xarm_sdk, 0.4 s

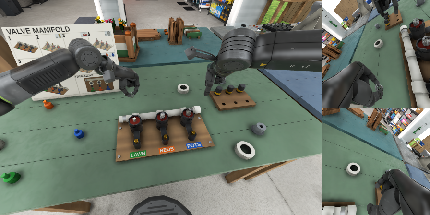R 513 -233 114, 0 0 -100, 93 -36 0, 28, tips 15 17 124, 15 76 126, 6 44 74, -10 40 66, -22 40 59. L 554 72 72, 0 0 -100, -54 84 0, 4, tips 15 -33 124, 16 -60 125, 7 -44 64, -10 -42 57, -22 -41 51. Base. Head -6 41. Camera 141 -9 439, 66 -7 -75, -10 -100 1
right.set_servo_cartesian([512.6, -232.8, 113.6, -180.0, -0.1, 68.7])
right.set_gripper_position(249)
right.move_thumb(15.4, 17.0, 124.3)
right.move_index(15.0, 76.4, 125.7)
right.move_middle(6.5, 43.8, 73.9)
right.move_ring(-9.7, 40.0, 65.9)
right.move_little(-21.6, 39.6, 59.0)
left.set_servo_cartesian([554.3, 72.3, 72.1, -180.0, 0.3, -147.4])
left.set_gripper_position(37)
left.move_thumb(15.2, -33.1, 123.7)
left.move_index(15.6, -60.2, 124.9)
left.move_middle(6.7, -44.2, 63.6)
left.move_ring(-10.0, -41.7, 56.5)
left.move_little(-21.5, -40.6, 51.4)
base.move(0.0, 0.0, 0.0)
head.move(-5.7, 41.2)

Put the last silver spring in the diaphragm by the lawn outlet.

right.set_servo_cartesian([584.9, -306.1, 98.9, -180.4, -0.2, 75.7])
right.set_gripper_position(246)
right.move_thumb(15.4, 17.1, 124.3)
right.move_index(15.5, 76.4, 125.7)
right.move_middle(6.5, 43.5, 73.6)
right.move_ring(-9.8, 40.0, 66.0)
right.move_little(-21.4, 39.6, 58.8)
left.set_servo_cartesian([461.0, 60.7, 102.1, -180.1, -0.1, -147.5])
left.set_gripper_position(0)
left.move_thumb(16.0, -42.3, 120.9)
left.move_index(16.5, -51.0, 121.9)
left.move_middle(6.7, -44.6, 63.3)
left.move_ring(-10.4, -42.4, 55.5)
left.move_little(-21.6, -41.7, 50.3)
base.move(-0.2, 0.2, 0.0)
